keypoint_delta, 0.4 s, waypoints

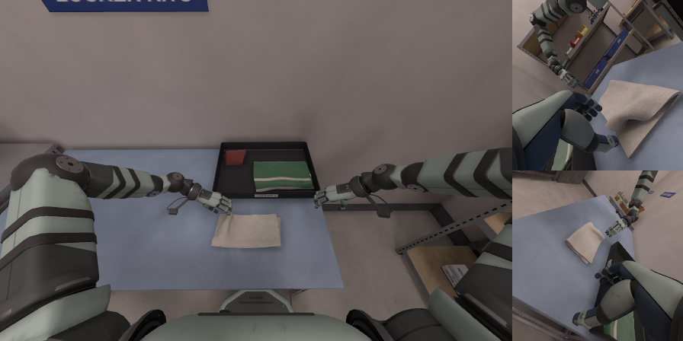R 253 539 285, 0 100 0, -99 0 17, 66, tips 12 0 104, 18 79 106, 3 79 105, -10 79 102. L -131 602 297, 36 93 -7, -90 37 22, 47, tips 12 -10 105, 18 -69 105, 3 -70 105, -10 -70 102. Base. Head 0 50. Camera 1467, 0 77 64, 100 0 0

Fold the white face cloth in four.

R499500500505499499496499500t500499500i500501499m501500500 L469524479554492496552454510t500504500i500497500m500497500r500496500 B500500500
